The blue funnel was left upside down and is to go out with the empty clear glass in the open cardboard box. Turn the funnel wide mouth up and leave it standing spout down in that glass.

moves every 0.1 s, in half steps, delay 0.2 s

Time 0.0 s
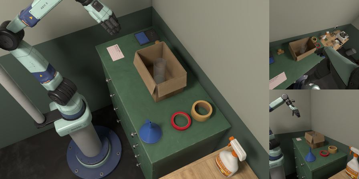C557 R460674452503597525582511444096t515488623i521606624m504606625r487607622l472604602e354673437

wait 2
Ri501500500r500489501l500498501
Ri502500500m501500500r500458494l502476507
Rm502500500r502437467l506446496
Rm502500500r503452448l507440467
Ri501500500l505464455
Rl501491467
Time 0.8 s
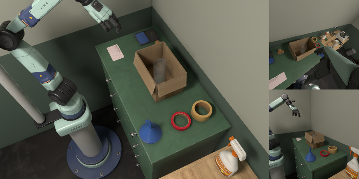C557 R460674452503597525582511444096t515488623i523606624m506606625r489542588l477547595e354673437

Rl500501486
Rt500501500i500499500m500499500r500500495l500501495
R504508485502498497500t500512501i500485501m500488500l500501497
R509518459505492491500i500485501
R515532428509486485500t500514501i500488500m500488500
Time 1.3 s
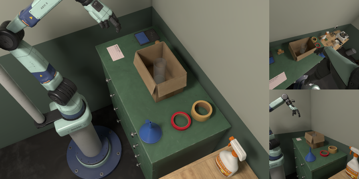C557 R460675452504597525583511445094t515492624i524600625m506602625r490540567l479539560e353673437

R522542406512482481500t500512500i500489500m500488500
R525550393516482479500t500513500i500488500m500488500
R526554388519482479500t500513500i500488500m500488500
R526556388520484480500t500511500i500495500m500488500
R527558387520486480500t500503500i500495500m500495500e500496477
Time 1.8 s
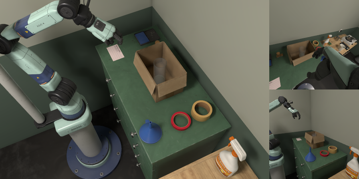C557 R465684431513592536590504457052t515513624i524578625m506582625r490540566l478539560e346676433

R527562390522488482500t500502500m500496500
R527562390523488483500t500499500i500499500m500499500
R528566392525490484500t500507499i500497499m500495499r500501499l501500499
R528566392524494486500t500501500i500499500m500499500r500501500l501500500
R526570394525498487500t500506499i500497499m500497499r500500499l500500499
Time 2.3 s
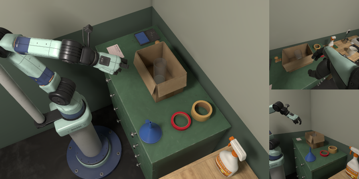C557 R472698406520581554595498468039t515519624i524573625m506573625r490540566l479539559e349673426

R528572395527500488500t500499500i500501500m500501500r500500501l500500501
R527576397528504486500
R527576400529508485500i500502501
R526578404531512486500
R528582408533516487500
